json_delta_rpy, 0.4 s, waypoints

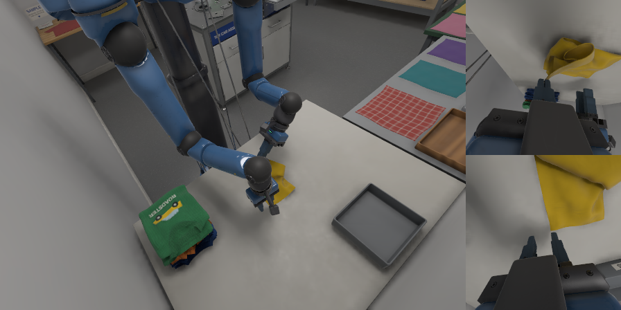R 480 -115 55, 1 4 -100, 13 99 4, 32. L 337 7 94, -6 -59 -80, 99 -10 0, 1. Base. Camera 760 -329 796, -56 28 -78, 61 77 -16

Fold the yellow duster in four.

{"right": {"position": {"x": -8.9, "y": 20.7, "z": -12.7}, "rotation": {"roll": 0.0, "pitch": 0.2, "yaw": 1.7}}, "left": {"position": {"x": -0.2, "y": 0.2, "z": -0.3}}, "base": {"forward": 0.3, "left": 0.3, "turn_left": 0.0}}
